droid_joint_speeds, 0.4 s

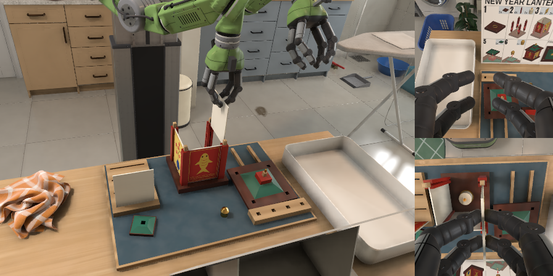R joints -34 17 42 56 117 152 61, 502 86 257, 0 0 -100, 1 100 0, 0, tips 18 -7 145, 18 6 146, -18 6 146, -18 -6 146. L joints 14 -21 78 74 45 -110 115, 591 281 391, 65 0 -76, -1 -100 0, 22, tips 18 18 146, 18 -19 146, -18 -19 146, -18 19 146. Torso joints 846. Base. Camera 1200 -234 679, -75 31 -59, 33 94 8

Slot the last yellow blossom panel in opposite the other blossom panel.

[0.00, 0.07, -0.43, 0.18, 0.33, -0.41, 0.33, 1.00, 0.000, 0.000, 0.000, 0.000, 0.000, 0.000, 0.000, 0.000, 0.000, 0.000, 0.000, 0.000, 0.00, 0.00, 0.00, 0.00, 0.00, 0.00, 0.00, 0.83, 0.000, 0.000, 0.000, 0.000, 0.000, 0.000, 0.000, 0.000, 0.000, 0.000, 0.000, 0.000, 0.000, 0.000, 0.000, 0.000]
